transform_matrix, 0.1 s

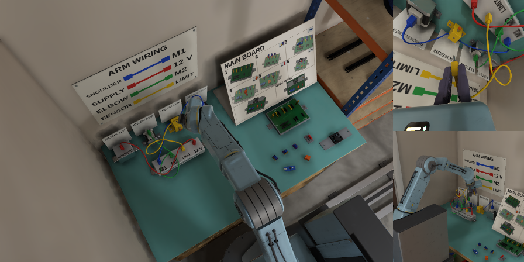R 76 -627 203, 11 -44 -89, 65 71 -28, 12. Base. Camera 267 -184 1306, -18 -33 -93, -87 50 -1
matrix: -0.752 0.651 0.105 0.076 0.550 0.708 -0.443 -0.627 -0.363 -0.275 -0.890 0.203; gripper: 0.012
base: 0.000 0.000 0.000

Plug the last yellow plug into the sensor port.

matrix: -0.583 0.759 0.289 0.085 0.602 0.643 -0.474 -0.670 -0.546 -0.102 -0.832 0.184; gripper: 0.000
